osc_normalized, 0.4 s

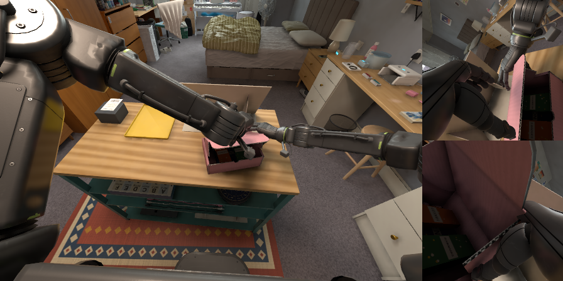R 576 -157 908, 28 40 -87, 51 71 49, 73, tips 10 -3 104, 17 83 105, 4 82 105, -10 82 102, -23 81 89. L 457 -72 1049, 30 4 -95, -75 63 -21, 73, tips 12 3 105, 18 -82 106, 3 -82 105, -10 -82 102, -23 -83 88. Base. Camera 113 3 1404, 66 3 -75, 5 -100 0

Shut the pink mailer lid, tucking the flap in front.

[0.000, 0.000, 0.000, 0.000, 0.000, 0.000, -0.87, 0.016, -0.004, 0.001, 0.000, 0.000, 0.000, 0.000, 0.000, 0.000, 0.000, 0.000, 0.000, 0.000, 0.000, 0.000, -0.121, -0.002, -0.063, 0.276, -0.013, -0.357, -0.80, 0.000, 0.000, 0.000, 0.000, 0.000, 0.000, 0.000, 0.000, 0.000, 0.000, 0.000, 0.000, 0.000, 0.000, 0.000, 0.000, 0.000, 0.000]
